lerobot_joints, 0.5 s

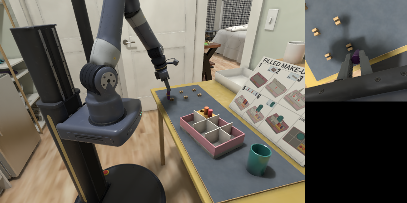R joints -64 33 111 -26 27 69, 268 332 884, 26 9 -96, 31 -95 0, 17. Torso joints 509. Base. Camera 426 -532 1278, -25 84 -48, 97 25 -7
{"j1.pos": -64.4, "j2.pos": 32.6, "j3.pos": 111.2, "j4.pos": -25.9, "j5.pos": 27.2, "j6.pos": 68.7, "grip.pos": 16, "t1.pos": 509.5, "forward.pos": 0.0, "left.pos": 0.0, "turn_left.pos": 0.0}

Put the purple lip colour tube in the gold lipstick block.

{"j1.pos": -51.7, "j2.pos": 23.1, "j3.pos": 108.3, "j4.pos": -20.1, "j5.pos": 41.8, "j6.pos": 72.2, "grip.pos": 0, "t1.pos": 509.5, "forward.pos": 0.0, "left.pos": -0.1, "turn_left.pos": 0.0}
